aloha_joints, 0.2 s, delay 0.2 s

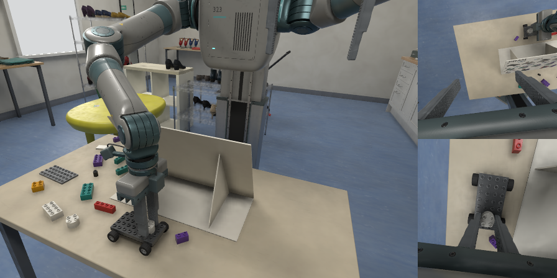R joints 76 6 -107 62 86 -67 -31, 675 -7 789, 0 0 -100, -100 0 0, 30. L joints 114 50 -95 107 109 -98 58, 550 287 1216, 0 0 -100, 0 -100 0, 128. Torso joints 782. Base. Camera 1050 301 1249, -84 -34 -42, -39 92 3
[1.989, 0.880, -1.654, 1.876, 1.896, -1.719, 1.010, 1.00, 1.323, 0.111, -1.871, 1.085, 1.493, -1.166, -0.546, 0.24, 0.782, 0.000, 0.000, 0.000]

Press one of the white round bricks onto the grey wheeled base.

[1.991, 0.880, -1.653, 1.877, 1.897, -1.720, 1.011, 1.00, 1.323, 0.111, -1.871, 1.089, 1.490, -1.168, -0.542, 0.33, 0.782, 0.000, 0.000, 0.000]
